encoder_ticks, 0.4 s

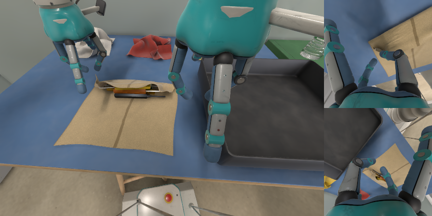R joints 77 36 -80 130 78 -86 32, 277 -89 118, 0 -1 -100, 24 97 -1, 18, tips 0 -16 123, 96 0 108, 0 16 123, -92 0 112. L joints 74 39 -79 96 -100 79 -14, 449 127 71, 0 0 -100, 8 -100 0, 12, tips 0 14 121, 94 0 110, 0 -12 120, -95 0 110. Torso joints 467. Base. Head -9 52. Camera 151 -11 253, 61 -9 -79, -15 -99 0
2927,2463,1141,3525,2937,1064,2416,18,0,-16,123,96,0,108,0,16,123,-92,0,112,2889,2491,1144,3135,912,2947,1891,12,0,14,121,94,0,110,0,-12,120,-95,0,110,467,0,0,2048,1950,2636

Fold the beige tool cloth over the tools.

2927,2462,1141,3525,2937,1064,2416,19,0,-16,123,96,0,109,0,17,123,-95,0,109,2867,2479,1137,3127,884,2932,1993,23,0,18,123,97,0,108,0,-18,123,-96,0,108,467,0,0,2048,1950,2636
